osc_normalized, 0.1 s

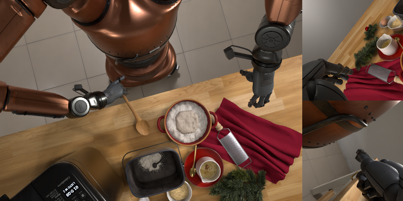R 312 -114 947, 8 23 -97, -32 93 19, 0, tips 45 84 65, 19 41 51, 4 41 53, -10 39 51. L 427 267 1189, 0 0 -100, -100 0 0, 81, tips 13 10 103, 18 -89 104, 3 -89 105, -11 -90 102. Camera 420 -19 1866, -5 1 -100, 26 96 0

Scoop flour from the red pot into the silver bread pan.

[-0.009, 0.060, 0.083, 0.042, 0.045, -0.030, 1.00, 0.000, 0.000, 0.000, 0.000, 0.000, 0.000, 0.000, 0.000, 0.000, 0.000, 0.000, 0.000, 0.000, 0.000, 0.000, 0.000, 0.000, 0.000, -1.00, 0.000, 0.000, 0.000, 0.000, 0.000, 0.000, 0.000, 0.000, 0.000, 0.000, 0.000, 0.000]
